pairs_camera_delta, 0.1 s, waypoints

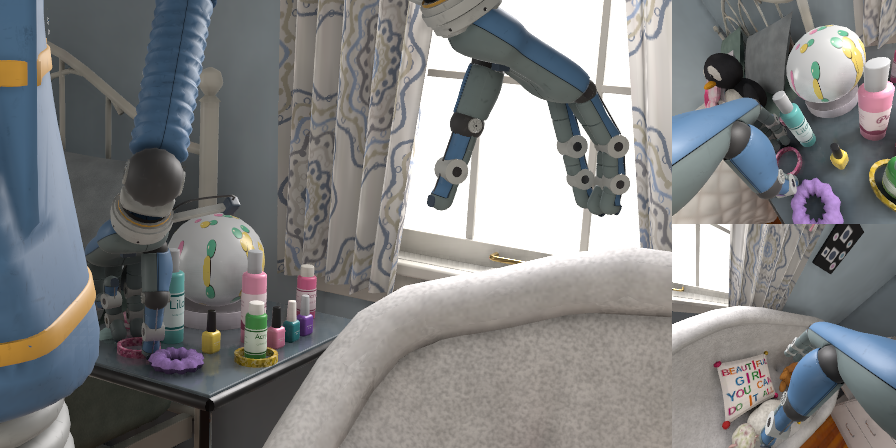R 211 -37 1290, -5 98 21, 97 -1 24, 154, tips 26 -17 196, 37 167 199, 7 168 200, -22 168 194. L -308 171 1739, -2 97 24, 52 21 -83, 68, tips 26 -27 198, 42 -121 200, 12 -122 199, -19 -66 97. Camera 585, 5 -98 -22

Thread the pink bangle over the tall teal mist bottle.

R: position x=+0 y=+0 z=+0 rotation rx=+0.1 ry=+0.0 rz=-0.1 | L: position x=+0 y=+2 z=+0 rotation rx=+0.2 ry=-10.9 rz=-2.6 grip=-1 thumb thumb_x=+0 thumb_y=+0 thumb_z=+0 index index_x=+0 index_y=+1 index_z=+0 middle middle_x=+0 middle_y=+0 middle_z=+0 ring ring_x=+0 ring_y=+1 ring_z=+7
